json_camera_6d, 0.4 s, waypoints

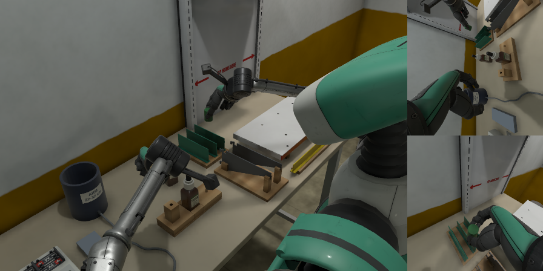R 19 -75 1148, -46 68 57, 16 -56 81, 23, tips 16 28 125, 24 66 126, 7 66 125, -10 41 61, -22 40 56. L -129 120 828, -47 70 55, -11 57 -82, 40, tips 15 -19 124, 24 -74 125, 7 -74 125, -10 -40 66, -21 -39 59. Base. Camera 767, -3 -83 -56
{"right": {"position": [0.019, -0.075, 1.148], "rotation": [-0.875, -0.461, -0.146, 0.162, -0.564, 0.810], "gripper": 0.023, "thumb": [0.016, 0.028, 0.125], "index": [0.024, 0.066, 0.126], "middle": [0.007, 0.066, 0.125], "ring": [-0.010, 0.041, 0.061], "little": [-0.022, 0.040, 0.056]}, "left": {"position": [-0.129, 0.120, 0.828], "rotation": [0.878, 0.442, 0.184, -0.114, 0.566, -0.817], "gripper": 0.040, "thumb": [0.015, -0.019, 0.124], "index": [0.024, -0.074, 0.125], "middle": [0.007, -0.074, 0.125], "ring": [-0.010, -0.040, 0.066], "little": [-0.021, -0.039, 0.059]}, "base": [0.000, 0.000, 0.000]}

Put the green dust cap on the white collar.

{"right": {"position": [-0.004, -0.041, 1.058], "rotation": [-0.890, -0.405, -0.209, 0.061, -0.560, 0.826], "gripper": 0.008, "thumb": [0.015, 0.033, 0.124], "index": [0.024, 0.063, 0.125], "middle": [0.007, 0.064, 0.125], "ring": [-0.010, 0.041, 0.061], "little": [-0.021, 0.040, 0.056]}, "left": {"position": [-0.129, 0.121, 0.828], "rotation": [0.878, 0.442, 0.183, -0.114, 0.566, -0.817], "gripper": 0.039, "thumb": [0.015, -0.019, 0.125], "index": [0.023, -0.073, 0.125], "middle": [0.007, -0.074, 0.125], "ring": [-0.010, -0.040, 0.066], "little": [-0.021, -0.040, 0.059]}, "base": [0.000, 0.000, 0.000]}
